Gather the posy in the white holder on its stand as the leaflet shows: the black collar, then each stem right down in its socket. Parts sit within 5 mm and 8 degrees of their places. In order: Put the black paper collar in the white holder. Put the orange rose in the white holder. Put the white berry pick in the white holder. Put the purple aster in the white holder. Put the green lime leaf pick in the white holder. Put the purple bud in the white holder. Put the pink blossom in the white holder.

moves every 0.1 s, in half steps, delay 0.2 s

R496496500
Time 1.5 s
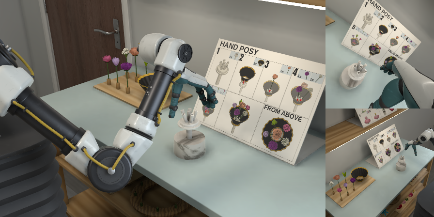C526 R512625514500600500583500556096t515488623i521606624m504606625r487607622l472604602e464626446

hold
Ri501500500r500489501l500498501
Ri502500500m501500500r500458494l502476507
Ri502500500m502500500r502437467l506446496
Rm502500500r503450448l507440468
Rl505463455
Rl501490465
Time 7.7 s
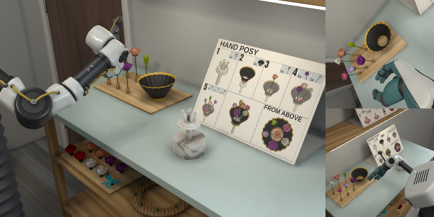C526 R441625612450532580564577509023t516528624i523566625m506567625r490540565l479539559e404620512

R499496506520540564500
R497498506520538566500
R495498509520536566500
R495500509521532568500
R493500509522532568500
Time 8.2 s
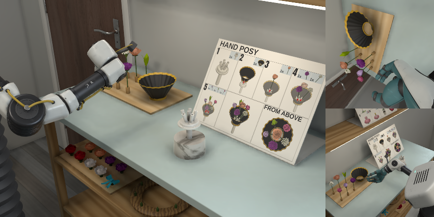C526 R442623613471497596520598509029t515525624i523569626m506569625r490540566l479539560e400623508

R493502509522530568500
R493500509522528568500
R495500509523528570500
R495500509525528569500
R497500508527526569500
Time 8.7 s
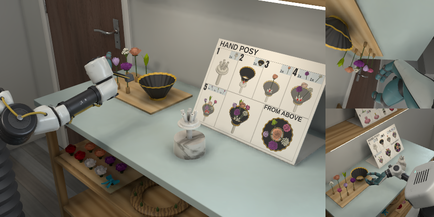C526 R443623615509472596466589529030t515524624i523569626m506569625r490540566l479539560e393629507

R499500506529526569500
R501498506528524567500
R502496504528524567500
R506496503530524567500
R510498501532526567500
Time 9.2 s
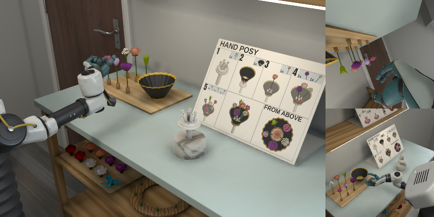C526 R445624616553471580431541560030t515524624i523569626m506569625r490540566l479539560e383636509

R514498498534526564500
R518496496536526564500
R522500495536526564500
R523502493536528564500
R525504493536528564500
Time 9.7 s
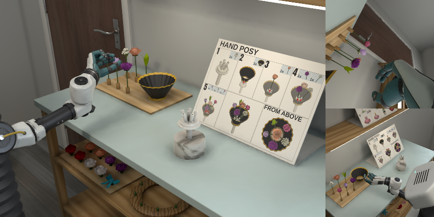C526 R450624615580491559440480578030t515524624i523569626m506569625r490540566l479539560e372644513

R527506493536528564500
R529510492534528562500
R528512495532528561500
R522510497526524551500
R516508500521520540500e483510540
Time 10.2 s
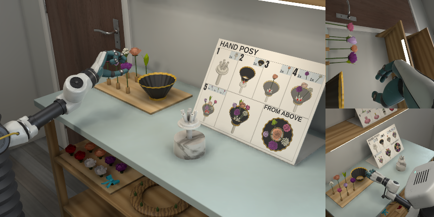C526 R458629612588525541485433573030t515524624i523569626m506569625r490540566l479539560e364648522

R510506503516516534500
R507510505514514535500
R509514507518518546500
R511522511523522558500
R508522517522520560500
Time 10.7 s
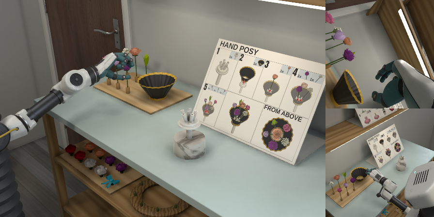C526 R462633611580550534523423560030t515524624i523569626m506569625r490540566l479539560e360651531

R500520520517514552500
R496512519509510539500
R496508513505506528500
R497502506502502514500
hold
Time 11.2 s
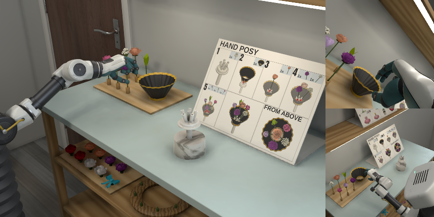C526 R462640615556576534562435543030t515524624i523569626m506569625r490540566l479539560e362650543

R496496500
hold
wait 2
R498496500
R496494500
hold
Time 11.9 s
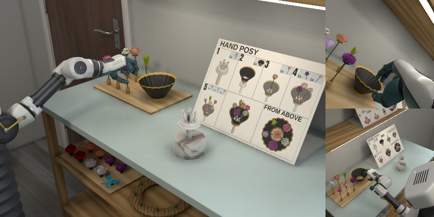C526 R462640616553578534565437543030t515524624i523569626m506569625r490540566l479539560e362650545

hold
hold
R507510507500502500500
R516524514
R525536521
R531542524
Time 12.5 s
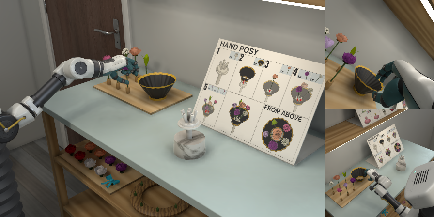C526 R463642616553578534565437542030t515524624i523569626m506569625r490540566l479539560e362650545

R531542522
R527536519
R520528516502500500500
R516524512
R507514507
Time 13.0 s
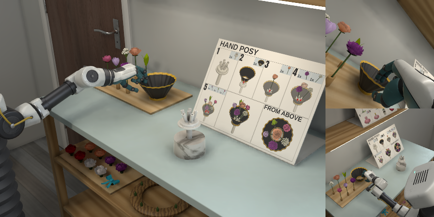C526 R470652622553578534565437542030t515524624i523569626m506569625r490540566l479539560e366648549

hold
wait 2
R498496500
Rt500506500i500494500m500495500
hold
Rt500506500i500494500m500495500
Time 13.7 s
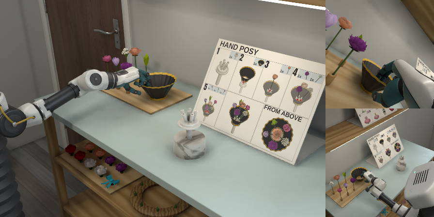C526 R472655623553578534565437542030t515524624i523569626m506569625r490540566l479539560e368648550

Rt500504500i500494500m500495500
Rt500504500i500494500m500495500
Rt500504500i500493500m500495500
Rt500504500i500493500m500495500
Rt500505500i500493499m500495500
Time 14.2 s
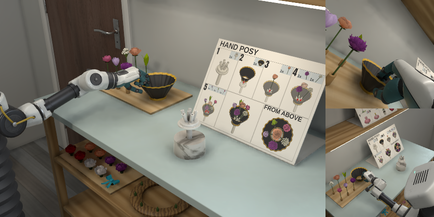C526 R472655623553578534565437542011t515533624i523558626m506560625r490540566l479539560e368648550

Rt500505500i500495499m500495500
Rt500505500i500498500m500495500
Rt501503499i500498499m500498499
Rt501509496i498494497m500497497r500500498l500500498
Rt502516494i497491496m500494496r500500497l501500497
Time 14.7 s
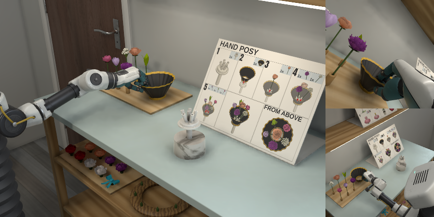C526 R472655623553578534565437542001t515537625i524553626m506554626r490540566l479539560e368648550

Rt502517493r500500497
R498494500t502516494i498491497m499493497r500500497l501501497
R498484500r500500497
R498470500i498490496r500500497l500500498
R496454500r500500497l500500498
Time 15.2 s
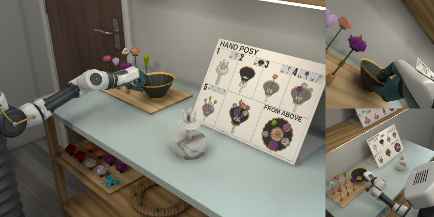C526 R472655623553578534566437542000t515539624i523551626m506554625r490540562l479540556e368648550

R496444500
R498448500r500501497l500501498
R498460500
R498476500
Rr499501499l500501499
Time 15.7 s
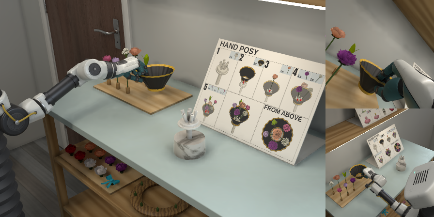C526 R472644623553578534565437542000t515539624i524551625m506554625r491540558l479541553e369647552

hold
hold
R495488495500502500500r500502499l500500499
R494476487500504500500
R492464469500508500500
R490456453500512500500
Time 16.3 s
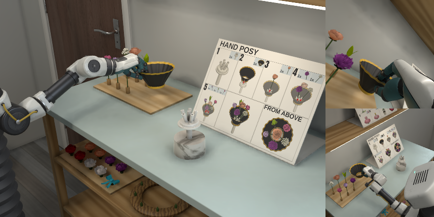C526 R472642622553578534566437541000t515539624i524551625m506554625r490542556l478542551e370647552

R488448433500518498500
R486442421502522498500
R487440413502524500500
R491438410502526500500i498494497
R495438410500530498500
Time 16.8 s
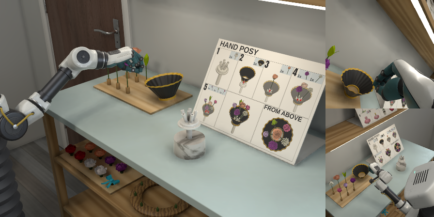C526 R470630607558577527571436531000t514543622i523549625m506551624r490543556l478542551e371648544

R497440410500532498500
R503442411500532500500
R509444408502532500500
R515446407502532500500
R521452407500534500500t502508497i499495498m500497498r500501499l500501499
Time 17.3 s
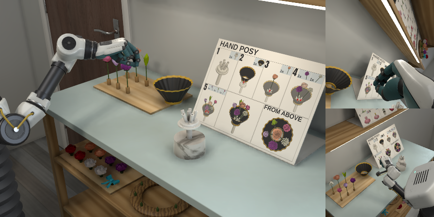C526 R470615583563576512576436511000t514543622i523549624m506551624r490543556l478542551e378645529

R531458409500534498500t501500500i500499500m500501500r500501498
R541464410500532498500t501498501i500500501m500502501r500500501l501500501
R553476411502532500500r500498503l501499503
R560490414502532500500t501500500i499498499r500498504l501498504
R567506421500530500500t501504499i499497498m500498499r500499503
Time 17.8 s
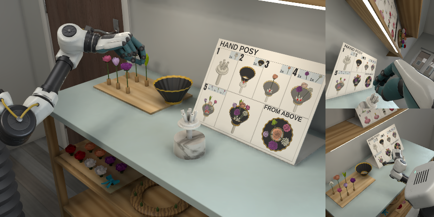C526 R477606561565576497575435491000t514542623i524550625m506552624r490544555l478542550e392630508

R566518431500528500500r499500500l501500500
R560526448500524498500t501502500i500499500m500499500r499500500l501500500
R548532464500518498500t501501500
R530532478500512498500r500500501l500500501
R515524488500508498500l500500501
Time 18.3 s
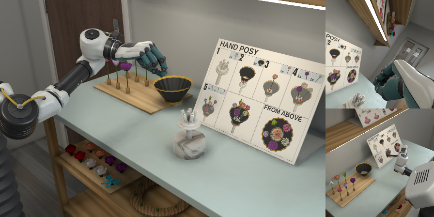C526 R495609540562576481570435471000t514542623i524550625m506552625r490542559l479541553e398619500

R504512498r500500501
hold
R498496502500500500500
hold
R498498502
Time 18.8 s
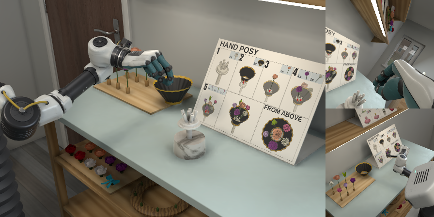C526 R498614538562576478568435467000t514542624i524550625m506552625r490542560l478541554e398623503

R494502517500496500500t501497500i500504500m501503500r500499502l501500501
R488508536498494500500t501489501i502512501m501511501r500500502l501498503
R478516563498488502500t501484501i501516501m500516501r500501503
R470522586498482502500t500486501i500515500r500501503l500499503
R462522601496478502500t500492500i499509499m500507500r500500502
R458518602496476502500
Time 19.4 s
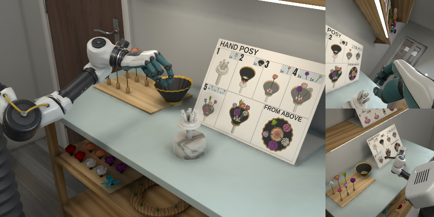C526 R496616544562576480570435471014t515532624i525560626m506562625r490542562l479539557e396628510

R456516602498474502500r500499501l500500501
R456516600498472502500
R456522600498472502500r500499501
R460526600498472502500r500499501
R464532601498472500500
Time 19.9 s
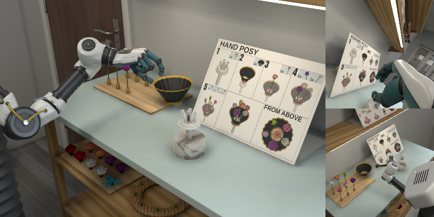C526 R486622570563577492576436488030t515524624i524569625m506569625r490541565l478539559e386640530

R468536601498474500500
R472542600500474500500
R478546599500476502500
R485550593500476502500
R492550584500480500500
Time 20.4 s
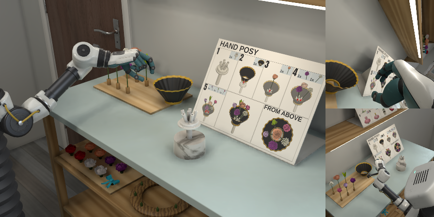C526 R478631597563578505577437507030t515524624i524569625m506569625r490540566l478539559e373646548

R500544563500484500500
R505532538502490500500
R504516516
hold
hold
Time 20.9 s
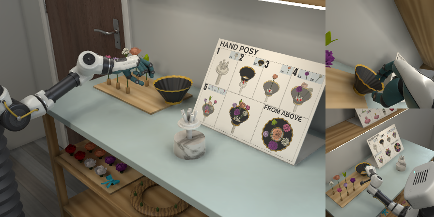C526 R476643616561578514576438519030t515524624i524569625m506569625r490540566l478539559e369646557

hold
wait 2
R508510503
R519526504
R527536507
R529536506
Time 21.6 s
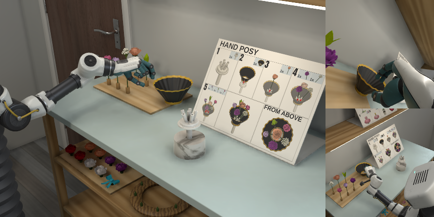C526 R477645616561578515576438519030t515524624i524569625m506569625r490540566l478539559e370645557

R525532507
R521526505
R510514503
hold
hold
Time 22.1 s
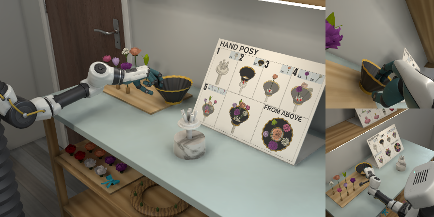C526 R484654618561578515576438519030t515524624i524569625m506569625r490540566l478539559e375643557

hold
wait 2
Rt500505500i500495500m500495500
hold
Rt500505500i500495500m500494500
Rt500504500i500495500m500494500
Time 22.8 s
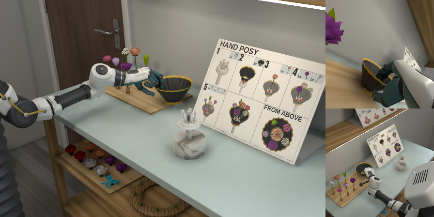C526 R485655618561578515576438519025t515527624i524566625m506567626r490540566l478539559e375643557

Rt500504500i500495500m500494500
Rt500504500i500495500m500494500
Rt500504500i500495500m500494500
Rt500504500i500495500m500494500
Rt500504500i500495500m500494500
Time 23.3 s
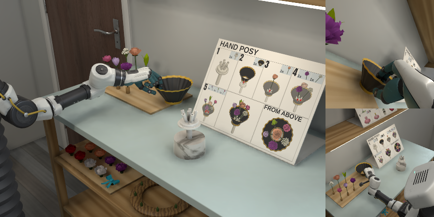C526 R485655618561578515576438519010t515533624i524559625m506558626r490540566l478539559e376643557

Rt500505500i500495500
Rt500505500i500495500
Rt500501500i499499500m500498499
Rt500507497i498497498m499495497r500500499l501500499
Rt501514495i498494497m499492496r500500497l501501497
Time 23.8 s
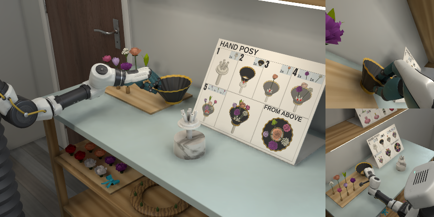C526 R485655618561578515576438519000t516538625i525553626m507552626r490540566l478539559e375643557

Rt502517493i498492496m499491495
Rr500500497l501500497
R496490500t501516494r500500497l501500498
R496478500m499491496l500500498
R498462502r500500497l500500498
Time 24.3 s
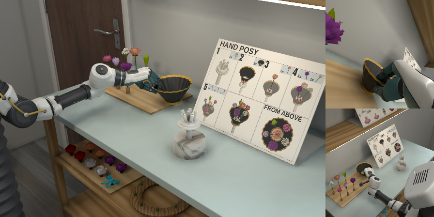C526 R485655618561578515576438519000t515539624i523552625m507550625r490540563l479539556e375643557

R498446502
R498444500r500501497l500501498
R496452499
R496468500
Ri499493498r500501498l500501499
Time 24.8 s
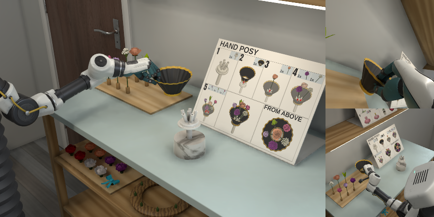C526 R485645618561578515576438519000t515539624i523552625m507550626r490541558l479540553e376642559

R498494500
hold
Ri498493497r500502499l500501499
hold
hold
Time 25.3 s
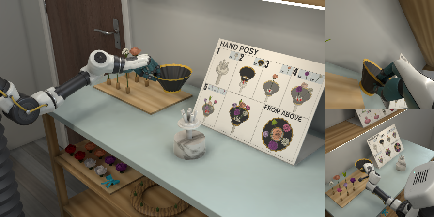C526 R485643618561578515576438519000t515539624i524552625m507550626r490542556l478541551e377642560

R496494499
hold
hold
hold
R494486497500502500500
R489474489500504500500
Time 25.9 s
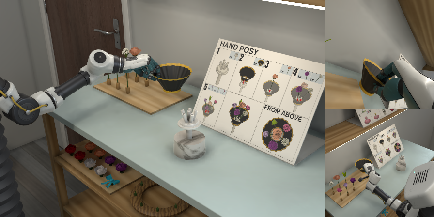C526 R485643618561578515576438519000t515539624i524551625m507550626r490543555l478542551e377642559

R477460475500508498500
R467452458498514498500
R458442441498520498500
R455434429500522498500
R460432418498526496500
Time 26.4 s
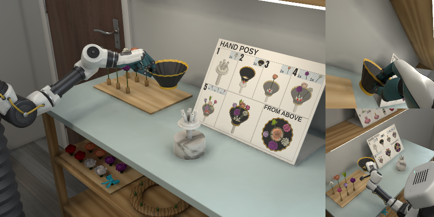C526 R481635611562578510577437514000t515539624i524551625m507550626r490543555l478542551e374643558

R467430413498528496500
R479430410498528498500
R489430409498528498500
R505434407498528500500
R516438403498530500500
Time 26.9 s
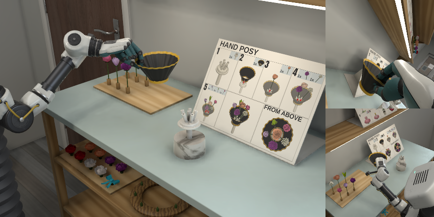C526 R473618590564577495576436497000t515539624i524551625m507550626r490543555l478542551e373645553

R532446403498528500500
R543456406498526500500
R555468407498526500500
R561480410498524500500
R566498413498522500500
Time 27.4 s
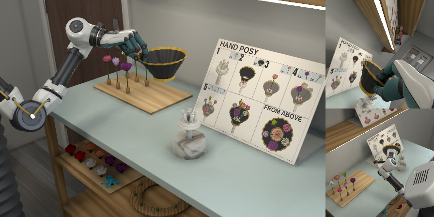C526 R481606565561577480574436480000t515539624i524551625m507550626r490543555l478542551e389639539

R564512417498520502500
R554528433500516502500
R542534448500512500500
R525534471500508500500
R508526487498506500500
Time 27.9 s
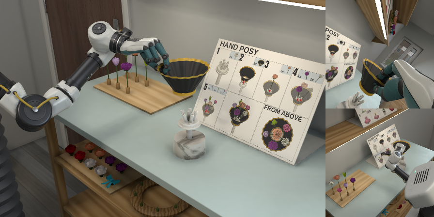C526 R496608545556577470571437469000t515539624i524551625m507550626r490543555l478542551e400628522

R500514498
hold
hold
hold
R496508500500500498500i498494498m498491495
R494518501
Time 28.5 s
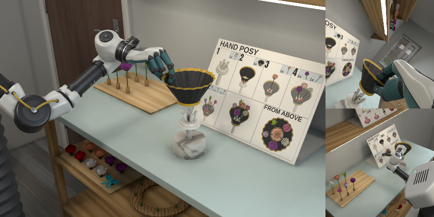C526 R499614541554577467570437466000t515539624i524551625m507550626r490543555l478542551e400628520

R494526503
R496524502500500498500
R496526502
R498526500
R498526500
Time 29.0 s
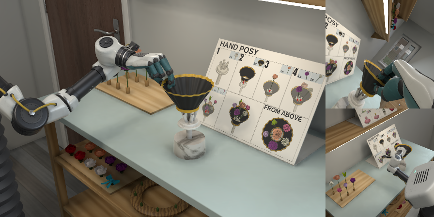C526 R499619541555577467569436466000t515539624i523552626m505550625r490543555l478542551e397630520

R498530500
R496532500
R498532500
R498526502
R498518502
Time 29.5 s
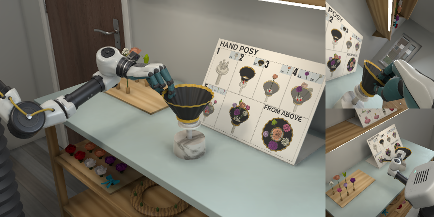C526 R499628541555577467569436466000t515539624i523552626m505550625r490543555l478542551e394632519

hold
hold
R496496500
hold
Rt500512496i499494498m500494497
Rt500504499i500498499m500498499
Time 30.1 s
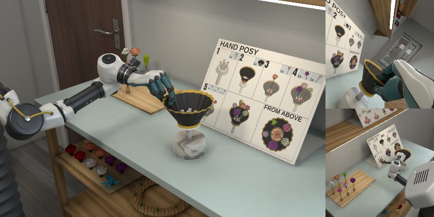C526 R499632541555577467569436466000t515539624i523552626m505550625r490543555l478542551e393634520

R498496500t500499500i500501500m500501500
Rt500497500i500504500m500503500
Rt500495500i500505500m500505500
Rt500483499i500517500m500519499r500498504l501498503
Rt500479500i500519500m500524500l500499503
